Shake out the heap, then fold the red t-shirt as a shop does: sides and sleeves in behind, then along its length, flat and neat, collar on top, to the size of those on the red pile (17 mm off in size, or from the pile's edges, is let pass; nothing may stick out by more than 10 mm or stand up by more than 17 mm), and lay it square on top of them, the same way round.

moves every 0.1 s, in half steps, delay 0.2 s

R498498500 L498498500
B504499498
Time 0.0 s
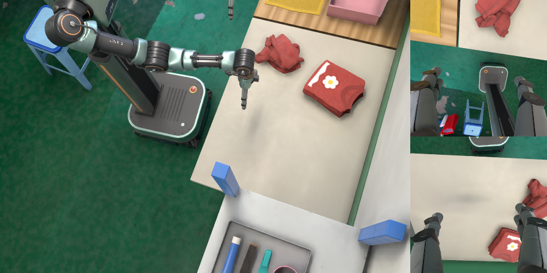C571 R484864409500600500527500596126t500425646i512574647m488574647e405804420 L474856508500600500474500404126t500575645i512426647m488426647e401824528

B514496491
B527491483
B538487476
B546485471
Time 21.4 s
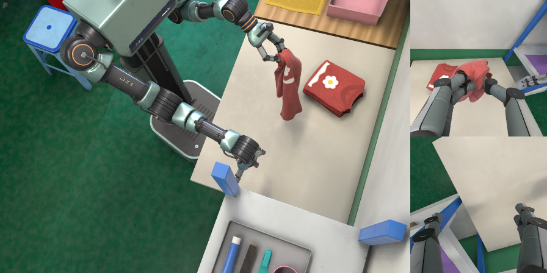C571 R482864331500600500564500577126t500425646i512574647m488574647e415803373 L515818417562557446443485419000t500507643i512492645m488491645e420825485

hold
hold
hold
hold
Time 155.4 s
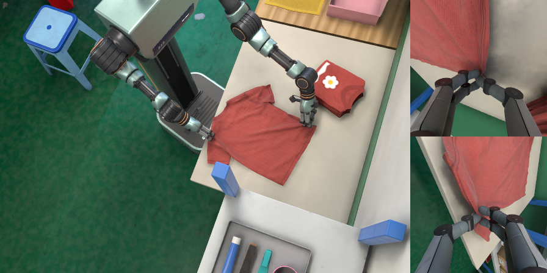C571 R438914377560574469563433460000t500496642i512507644m488507645e347844445 L547916387509585448556539573000t500504642i512493645m488497644e485840467

hold
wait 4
L498496502
hold
L498498502
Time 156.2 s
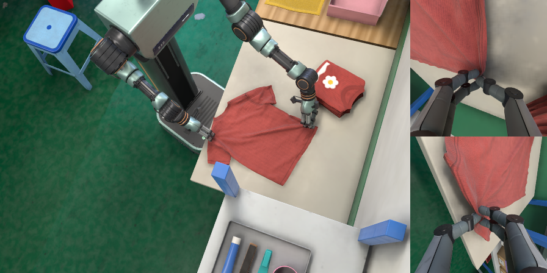C571 R438914377560574469563433460000t500496642i512507644m488507645e347844445 L548917386510585448558538572000t500504642i512493645m488497644e486839466

hold
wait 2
R498502502 L498502502
R498506502 L495508503
R498508500 L493508503
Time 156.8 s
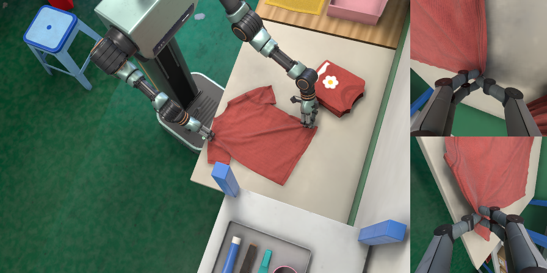C571 R438914377560574469563433460000t500496642i512507644m488507645e347844445 L548916386510585448558538572000t500504642i512493645m488497644e486839466

R498506500i500486494 L495506503
Rt500511495i500490496m500490496 Lt500490495i500512495m500508496
Rt500499501i500499500m500499500 Lt500501500i500502499m500499500
Rt500491503i500505502m500505502 Lt500508503i500496501m500492502
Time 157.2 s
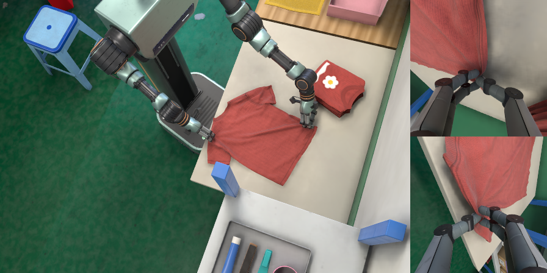C571 R437916377560574469563433460000t500496642i512507644m488507645e347844444 L547918387510585448558538572000t500504642i512493645m488497644e486839466

Rt500489503i500506502m500506502 L498498502t500510504i500494501m500491503
Rt500490503m500506502 Lt500510504i500494501m500492502
Rt500493501i500505500m500505500 Lt500507502i500494501m500493501
Rm500504500 L500496502m500496500
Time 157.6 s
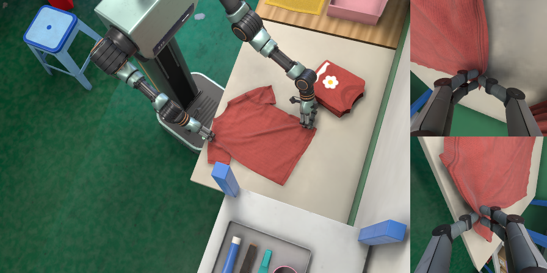C571 R437916377560574469563433460004t500489644i512511646m488511646e347844444 L547919387510585448558538572002t500510644i512490646m488491646e486839466

R498498502t500497500i500504500m500504500 L499496504t500506500i500497500m500496500
R496496501t500497500i500504500m500504500 L501494506t500508500i500496500m500496500
R493496503t500496500i500505500m500504500 L503494507t500507500
R491496505t500496500i500505500m500505500 L503492507t500508500i500496500m500496500
